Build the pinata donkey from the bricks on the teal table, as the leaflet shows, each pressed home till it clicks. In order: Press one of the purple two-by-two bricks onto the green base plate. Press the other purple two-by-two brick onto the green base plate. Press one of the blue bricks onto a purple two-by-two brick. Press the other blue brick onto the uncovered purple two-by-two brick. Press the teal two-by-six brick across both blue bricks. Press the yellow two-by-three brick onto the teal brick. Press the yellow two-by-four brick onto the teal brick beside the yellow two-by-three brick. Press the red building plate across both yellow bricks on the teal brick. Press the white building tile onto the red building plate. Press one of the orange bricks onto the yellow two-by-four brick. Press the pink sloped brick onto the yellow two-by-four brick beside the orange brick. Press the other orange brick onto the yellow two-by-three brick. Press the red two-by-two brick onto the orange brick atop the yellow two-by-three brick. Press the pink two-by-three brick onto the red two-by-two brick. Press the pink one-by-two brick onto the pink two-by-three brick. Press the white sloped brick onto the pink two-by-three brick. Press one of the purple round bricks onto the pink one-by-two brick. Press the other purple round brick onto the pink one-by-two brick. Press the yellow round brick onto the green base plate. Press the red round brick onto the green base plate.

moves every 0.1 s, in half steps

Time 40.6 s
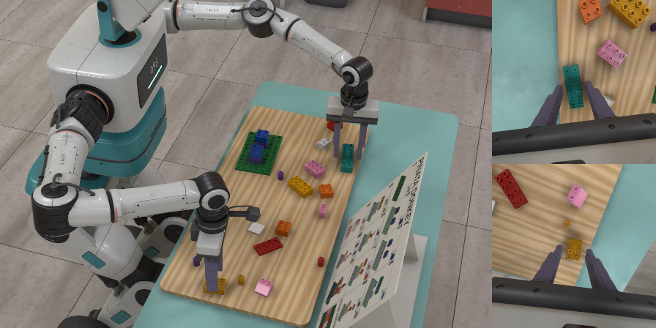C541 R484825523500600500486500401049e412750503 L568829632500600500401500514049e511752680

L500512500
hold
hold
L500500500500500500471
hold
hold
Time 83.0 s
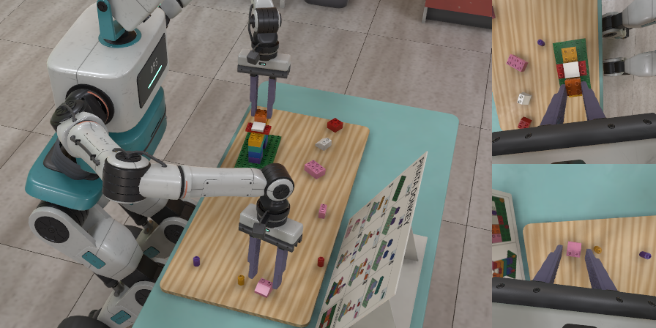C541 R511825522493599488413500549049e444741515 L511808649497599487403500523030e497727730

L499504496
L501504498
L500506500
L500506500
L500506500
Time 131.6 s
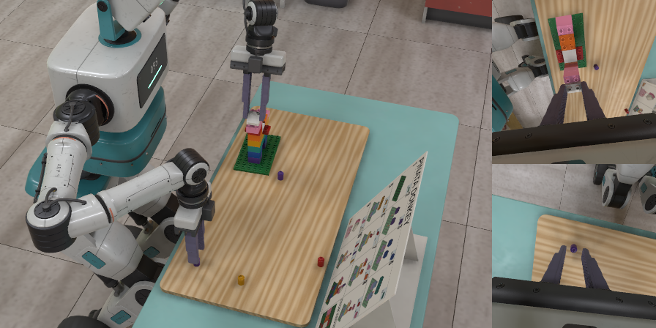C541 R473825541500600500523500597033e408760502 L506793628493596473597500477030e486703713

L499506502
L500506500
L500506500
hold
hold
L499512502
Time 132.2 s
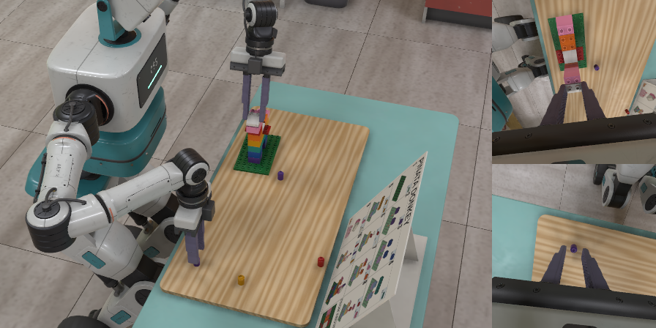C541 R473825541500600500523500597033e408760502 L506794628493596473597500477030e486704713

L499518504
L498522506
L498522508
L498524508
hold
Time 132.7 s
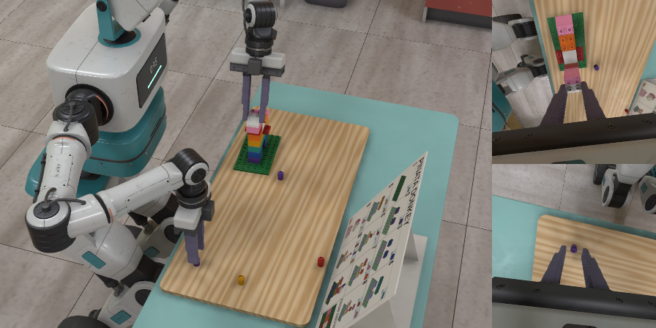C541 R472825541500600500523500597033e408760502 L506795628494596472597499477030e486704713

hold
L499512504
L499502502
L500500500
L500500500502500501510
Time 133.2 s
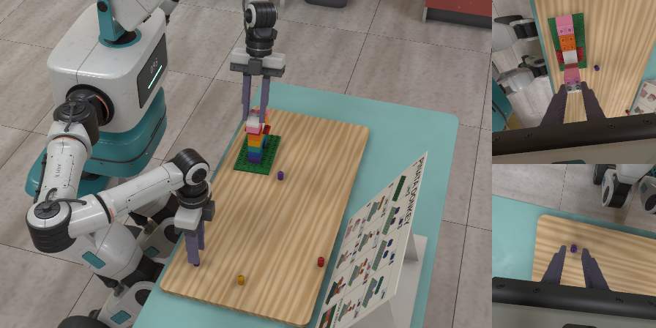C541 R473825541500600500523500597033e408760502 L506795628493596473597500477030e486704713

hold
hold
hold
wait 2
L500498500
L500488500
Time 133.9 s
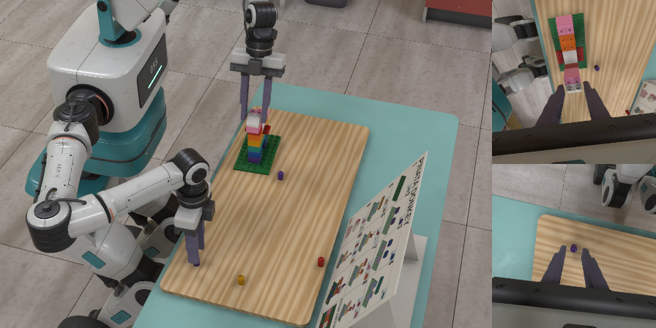C541 R473825541500600500523500597033e408760502 L506795628493596473597500477040e486704712

L500476500
L500472500
L500474500
L500484500
hold
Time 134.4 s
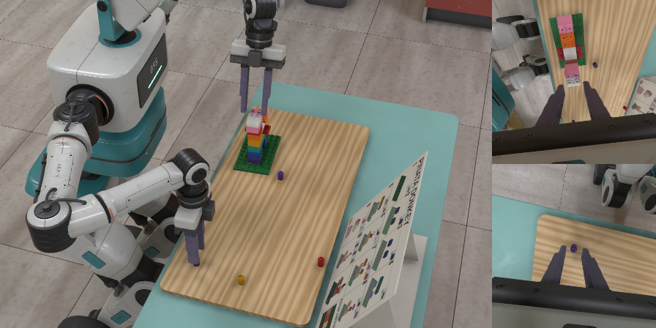C541 R473825541500600500523500597033e408760502 L506789628493596473597500477040e484703714

hold
L500502500500500500460
hold
hold
hold
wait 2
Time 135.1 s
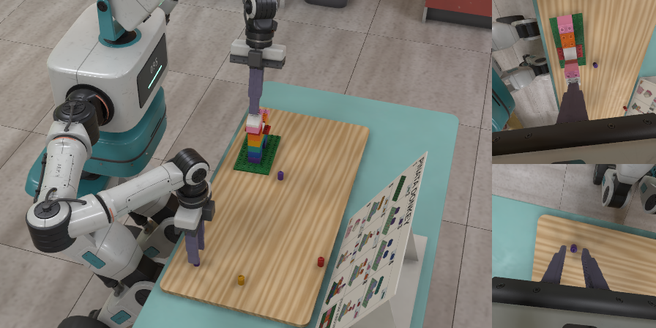C541 R473825541500600500523500597033e408760502 L506789628493596473597500477000e484703713

L501500503
L503500509
L504500514
L503500511
L501502504
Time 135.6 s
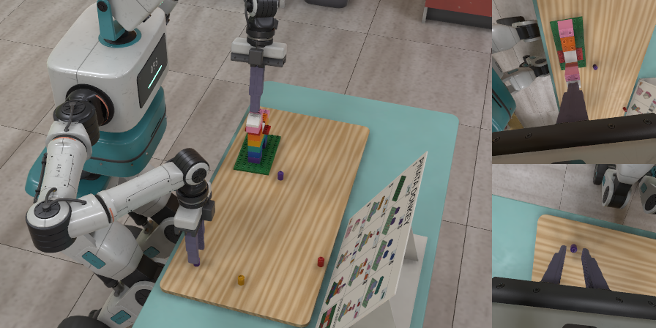C541 R473825541500600500523500597033e408760502 L506789630493596473597500477000e484703715

L500508500
L500514500
L499518502
L499518504
L498518506
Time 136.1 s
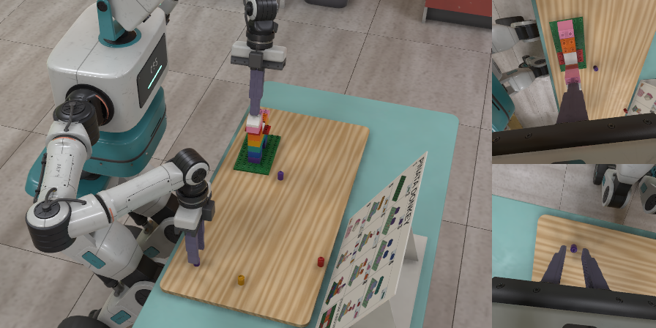C541 R473825541500600500523500597033e408760502 L506791630494596472597500477000e485704716

L498524508
L498528508
L497530510
hold
hold
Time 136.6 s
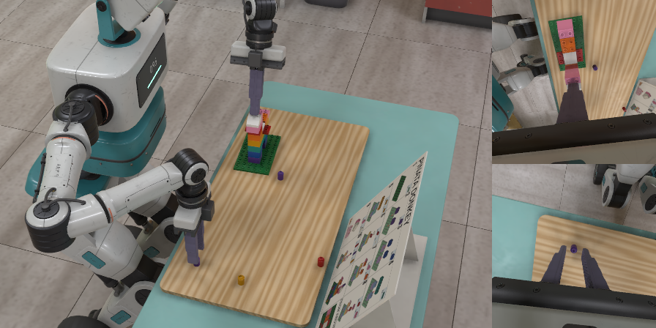C541 R472825541500600500523500597033e408760502 L506792630495595470597498477000e485704717

R502514501 L498516506
R500526500 L499504502
R500528500 L500502500
R500520500 L500500500
R500512500
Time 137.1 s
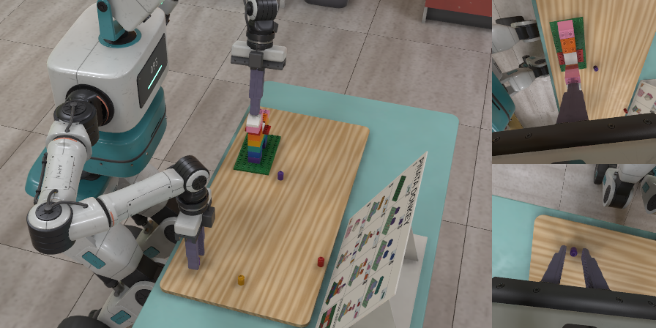C541 R472830541500600500523500597033e408762502 L506791630493596473597500477000e485704716

hold
hold
R500500500500500500474
hold
hold
hold
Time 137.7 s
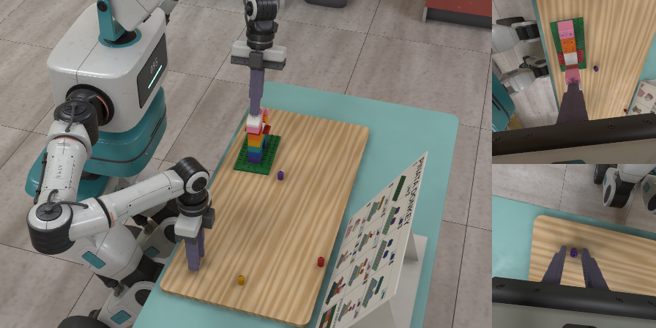C541 R472831541500600500523500597021e408762502 L506791630493596473597500477000e485703715

hold
hold
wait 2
R502480501 L506488506503506499500
R503456505 L519478513504518499500
R510434527 L544486519507544498500
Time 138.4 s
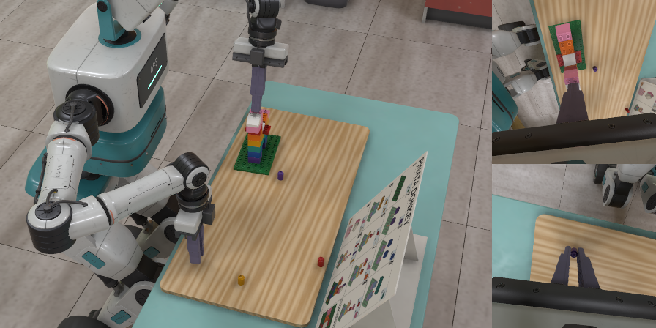C541 R473828541500600500523500597014e408761502 L507790631493596474596500473000e485704716

R521422553 L567506526510568495533
R530426581e591470511 L585520530511582491500
R537436600e611464522 L589524531512588489500
R540446610e619462535 L591526530509590486500
R541452612e617464547 L594528529507590484500
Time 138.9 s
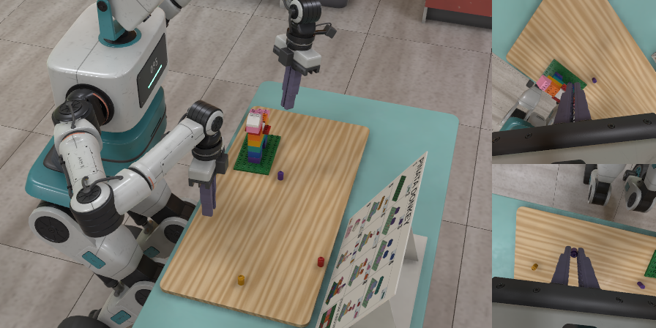C541 R481808564500600499523501597014e434753507 L529793640487599493550500413014e499717708

R542454615e615462561 L594530527504588482500
R542458617e607464571 L589536523503584484500
R542460617e596460580 L576540519501570485500
R542462617 L557542512499554489500
R544462617 L535538507499534491500
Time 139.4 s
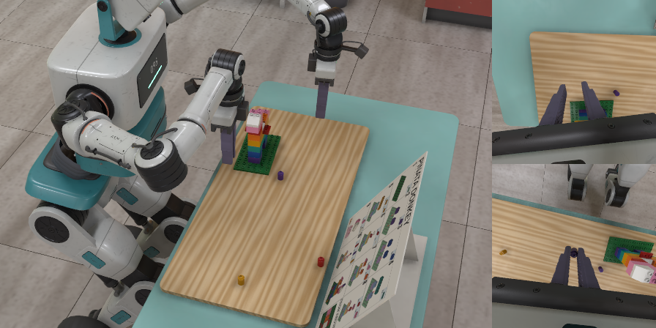C541 R492796596499600500523501597014e462742529 L551803646498600501483500401033e505727704

R544464617 L516534503499514496500
R542466615 L504520501499504497500
R542470610
R536478596501500498500
R529486579
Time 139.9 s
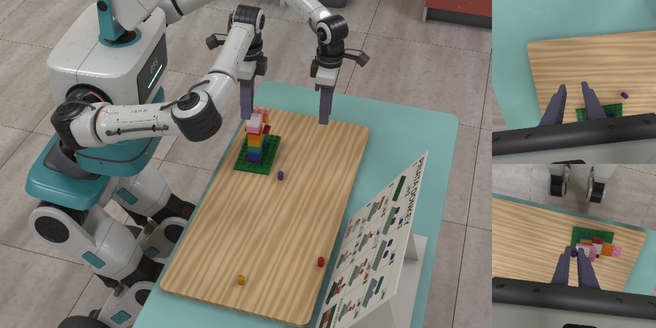C541 R502787626499600499523501597014e477735558 L553808646500600500476500403033e506730704

R522496556
R515504532
R508508513
R503508503
R500506500
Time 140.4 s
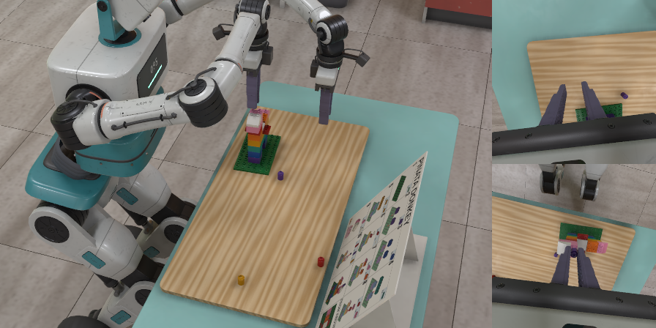C541 R505788635500600500523500597014e479735566 L553808646500600500476500403033e506730704

hold
R501502498
R501502498
hold
hold
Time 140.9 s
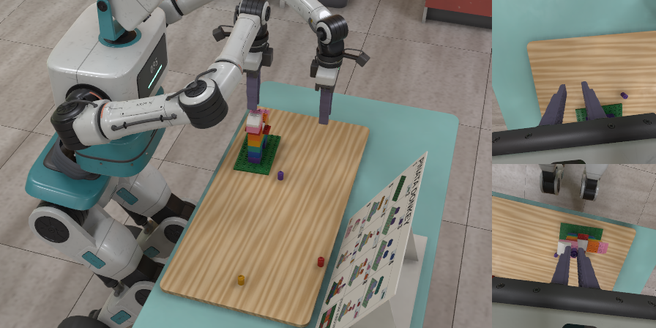C541 R505788635500600500523500597014e479735566 L553807646500600500476500403033e506730704

R497504501
R497508501
R500508500e498496499
hold
R500502500
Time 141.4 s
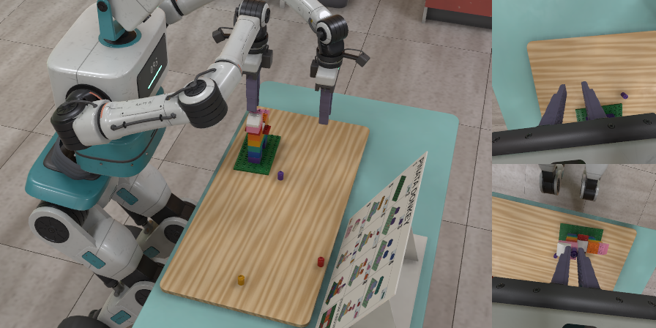C541 R505790635500600500523500597014e479735566 L553808646500600500476500403033e506730704

hold
R500502500
R500502500
R500504500
R500506500
R500508500
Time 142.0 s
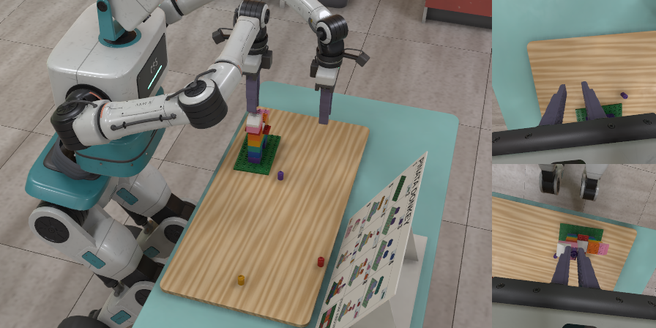C541 R505790635500600500523500597014e479735565 L553807646500600500476500403033e506730704

R501510498
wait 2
R500502500
R500500500
hold
R500500500500500500510
hold
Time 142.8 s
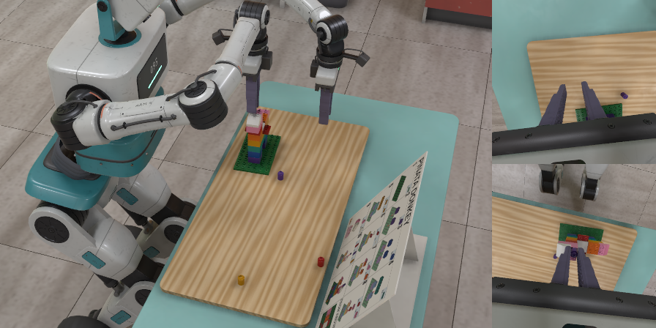C541 R505791635500600500523500597016e479736565 L553808646500600500476500403033e506730704

hold
hold
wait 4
R500496500
R503480499
R508464490
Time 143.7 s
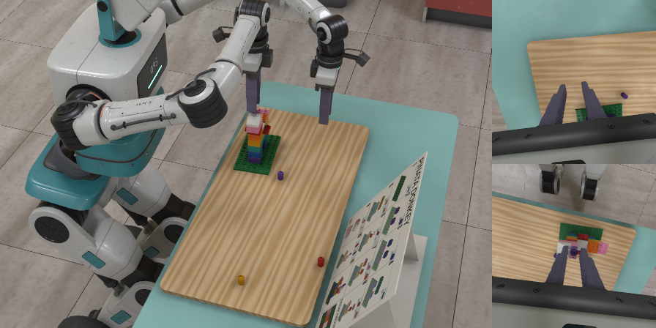C541 R505788634500600500523500597024e479735565 L553808646500600500476500403033e506730704

R515466454499504497500
R522478414498508493509
R516496385499508491500
R507510376497508491500
R499520374496508492500
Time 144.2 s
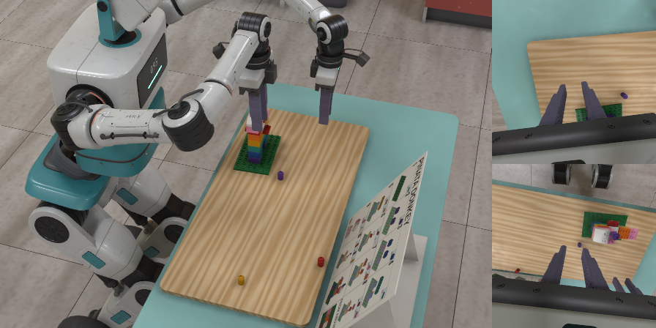C541 R509786608507600498530499595033e472735547 L553808646500600500476500403033e506730704

R495526374496510492500 L497500497
R490530375494510492500e438520408 L486502485
R485532377494508492500e429522414 L469504465
R483532379496508492500e423526420 L446516440
R483534379496510492500 L427528421e497488453
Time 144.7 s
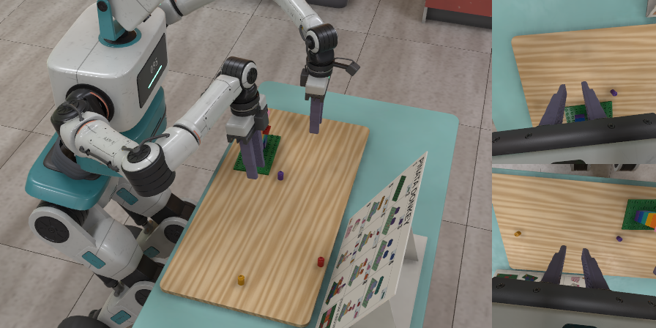C541 R506794574515599495538499593033e454742521 L544810636500600500476500403033e506729701

R479538377494510492500 L418536410
R476542381494508492500 L418540410
R475546384496508492500 L427544421
R474550386496508492500 L442542439
R474556393496508494500 L466538462
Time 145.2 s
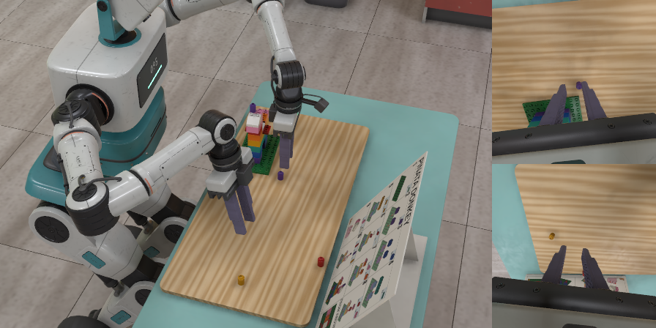C541 R501805545521597490544499590033e428752506 L526820617500600501476501403033e505729685

R477562404496508494500 L485532482
R485566430 L496522494
R494566454497502497500 L500510500
R504552474
R508536488
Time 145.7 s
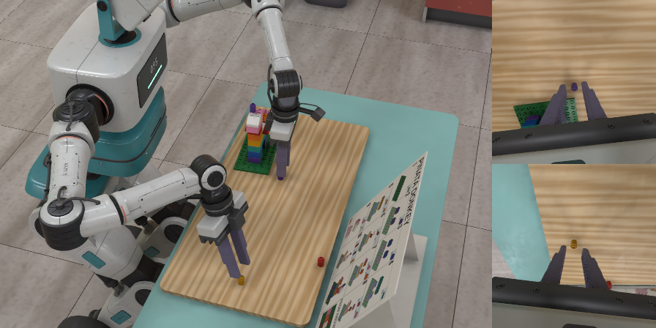C541 R498823527524596487547500588033e414759503 L525825614500600500476500403033e506731682

R505518497
L500500500
hold
hold
L500514500
L500528500
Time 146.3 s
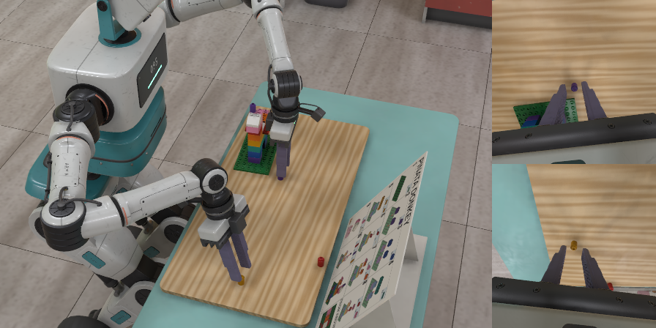C541 R499824527524596487547500588033e415760503 L525826614500600500476500403033e506732682

L500530500
L500520500
L500510500
L500504500
hold
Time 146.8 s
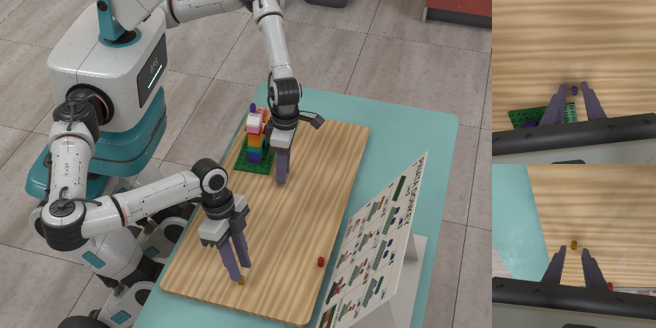C541 R499824527524596487547500588033e415760503 L525831614500600500476500403033e507734681

L500500500500500500474
hold
L500500500
hold
hold
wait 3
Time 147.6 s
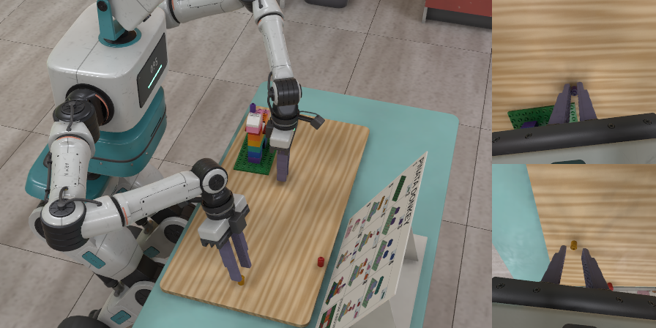C541 R499824527524596487547500588033e415760503 L524831614500600500476500403014e507734681

L500482500
L500458500
L497428501
L496406507
L487392519e476442528
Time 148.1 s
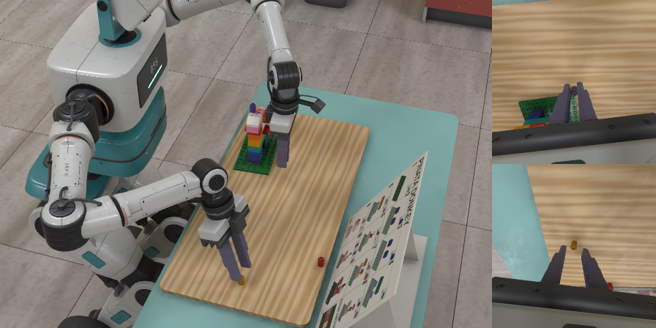C541 R499824527524596487547500588033e415760503 L524817615500600500476500403014e505727685

L477390530
L467398544
L462412557
L462434557
L465454550
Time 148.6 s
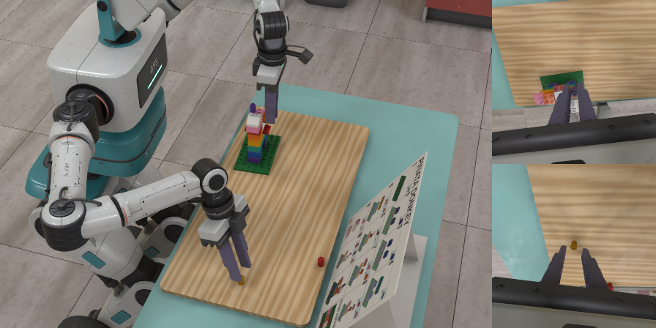C541 R499824527525596487547500588033e415760503 L516791627501600499476499403014e497713700

R501500498 L473474537
L483488526
L492500512
L499506504
L502506501
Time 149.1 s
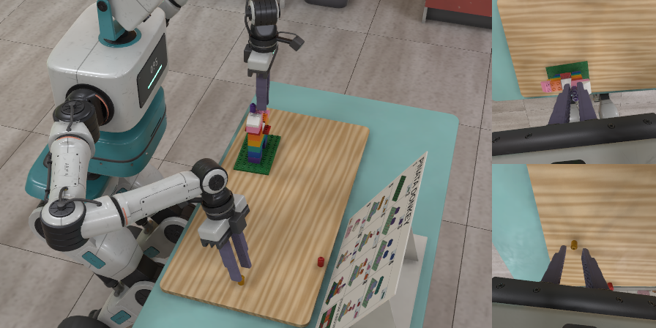C541 R499824527524596487547500588033e415760503 L511788633500600500476500403014e495711706

L500504500
hold
hold
hold
L497502501
L494504500
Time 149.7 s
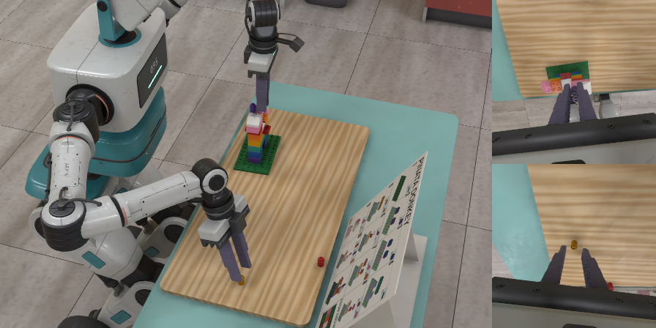C541 R499824527524596487547500588033e415760503 L511789633500600500476500403014e495712706

L496504501
L498504499
L500504500
L500504500
hold
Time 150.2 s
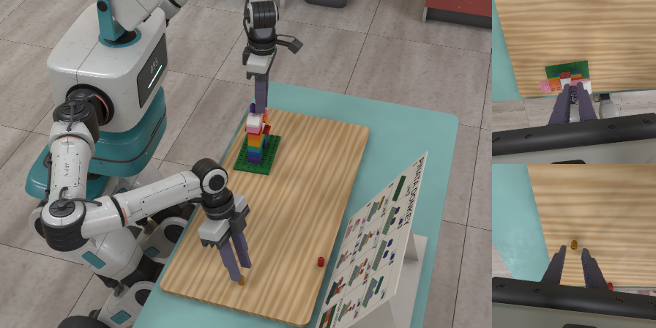C541 R499824527524596487547500588033e415760503 L510790633500600500476500403014e495712706

L500502500
L500502500
L499504502
L499506502
L499508502
L499510502
L499514502
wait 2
L499506502
L499500502
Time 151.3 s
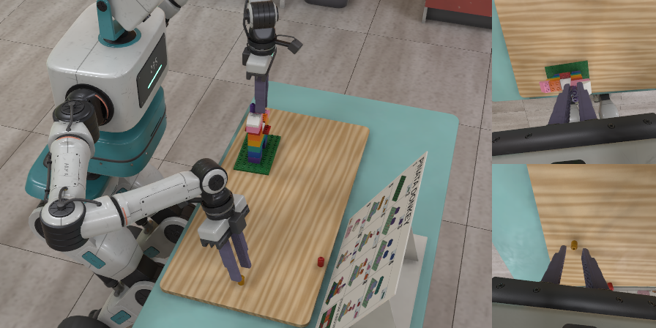C541 R499824527524596487547500588033e415760503 L510790633500600500476500403014e495712706

L499498502
hold
hold
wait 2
L500502500
L500504500
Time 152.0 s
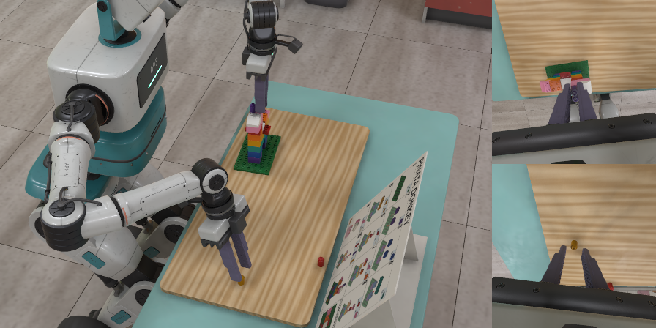C541 R499824527524596487547500588033e415760503 L510790633500600500476500403014e495712706

L500504500
L500504500
L499506502
L499508502
L499510502
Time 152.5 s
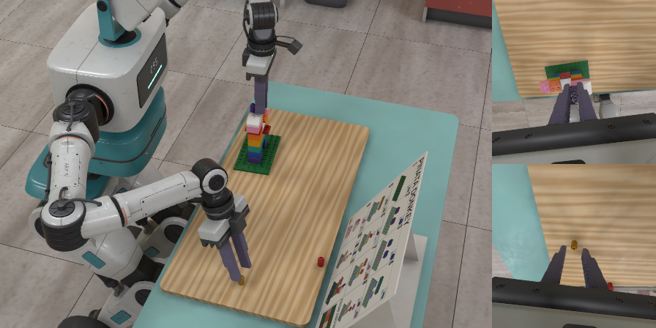C541 R499824527524596487547500588033e415760503 L510791633500600500476500403014e495712706

hold
hold
R500514500 L499502502
R500528500 L500500500
R501528498
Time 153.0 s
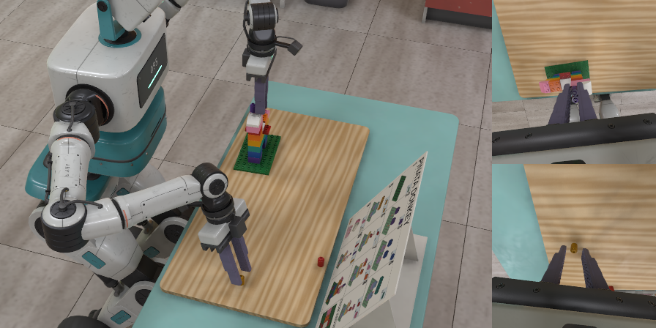C541 R499828527524596487547500588033e415761503 L510791633500600500476500403014e495712706

R500522500
hold
R500504500
hold
R500500500500502500474 L500500500500500500510
R500500500
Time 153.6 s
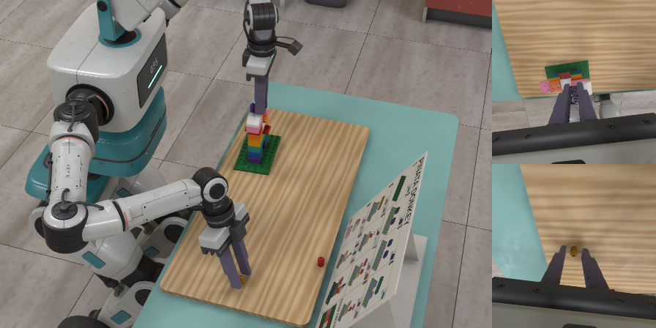C541 R499830527524596487548500588033e415761503 L510791633500600500476500403014e495712706

hold
hold
hold
hold
hold
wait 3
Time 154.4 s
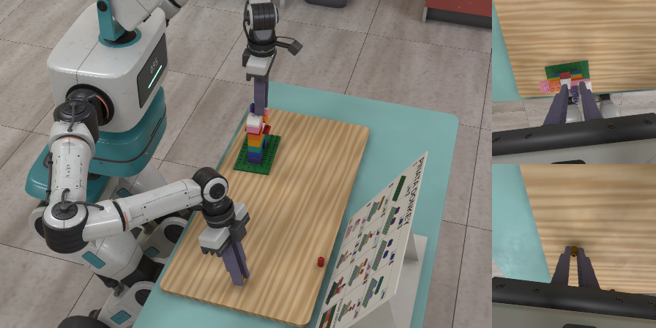C541 R499830527524596487548500588014e415761503 L510791633500600500476500403024e495712706

R499488510500496500500 L504478501
R497478528500494500500e508486501 L513458506e488486504
R496478564500486500500 L549454522
R495488597500478500500 L588462541
R497494619499472502500 L611478553
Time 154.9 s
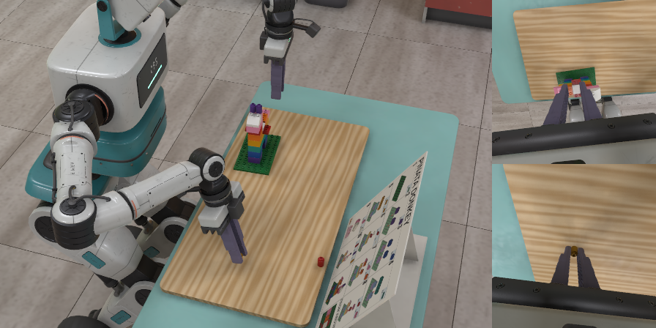C541 R497826543526596489537500593014e420759503 L524781640500600500476500403024e495712709

R498494628501470503500 L615492554
R498496630502470501500 L602506548
R498496630502470501500e589492531 L584516540
R497496632502470501500e596486542 L551524525
R497496632502470501500 L523528512e504510499
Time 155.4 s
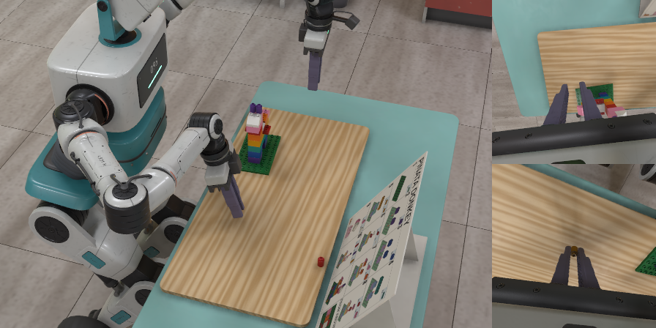C541 R496825579527596497509501600014e443757511 L545785650499600500476500403024e500719710

R496498629501470498500 L508518502e502502501
R498496628503470499500
R498498628502470501500
R498498621502470501500
R497500604503474499500 L500500500
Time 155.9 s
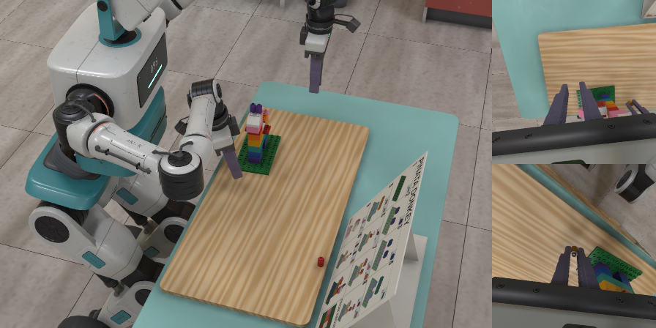C541 R495824613527596505481500598014e469756533 L545786651500600500476500403024e500720710

R499500586503480499500
R501502561500486500500
R502504539500492500500
R501508517502496501500
R501508504
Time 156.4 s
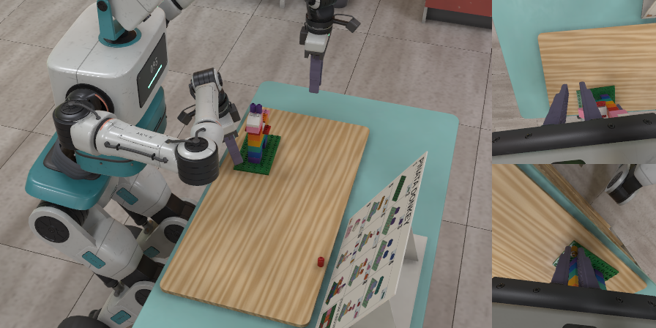C541 R495825625526596508472500596014e476757545 L545786651500600500476500403024e500720711

R500506500
hold
hold
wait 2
R501504498
R501508498
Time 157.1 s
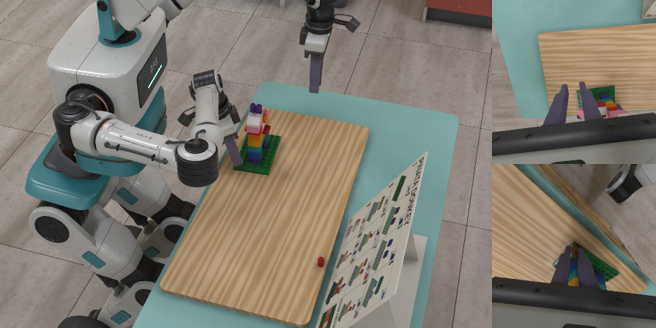C541 R495826625526596508472500596014e476757545 L545786651500600500476500403024e500720711

R500508500
hold
R500504500
hold
R500502500
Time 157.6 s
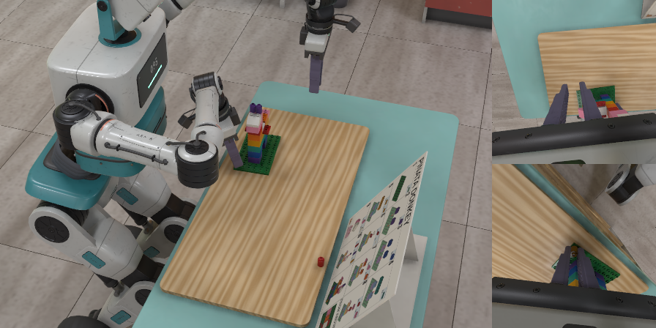C541 R495828625526596508472500596014e476758545 L545786651500600500476500403024e500720711

R500502500
R500504500
R500506500
R499508497
R499510497
hold
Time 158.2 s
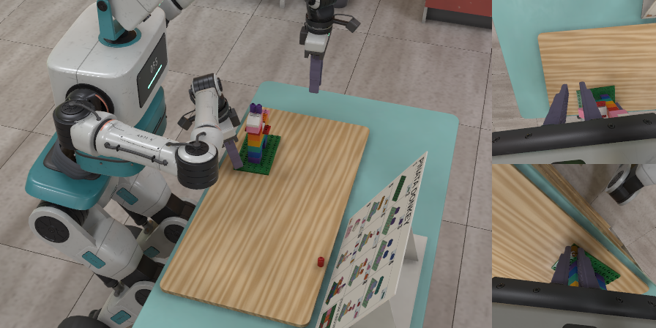C541 R495829625526596508472499596014e476759544 L545786651500600500476500403024e500720711

R499506497498500499500
hold
hold
R500502500
R500500500
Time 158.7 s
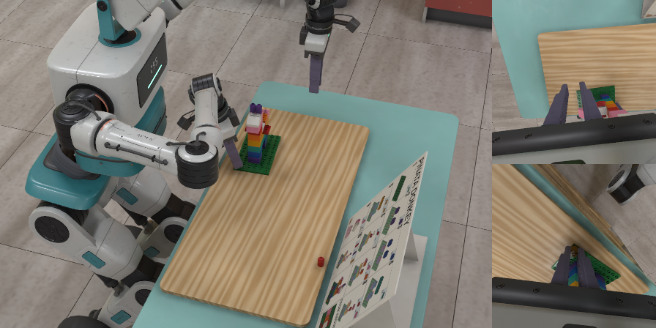C541 R495829625527596508472500596014e476759545 L545786651500600500476500403024e500720711

hold
R500500500500500500510
hold
hold
hold
R498496499
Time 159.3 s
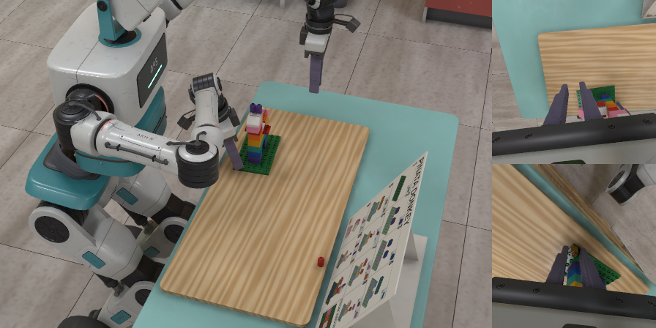C541 R495829625527596508472500596024e476759545 L545786651500600500476500403024e500720711

R496480494
R499464483500504500500
R519462449500514500500
R539468414500522500509
R554480392500528500500
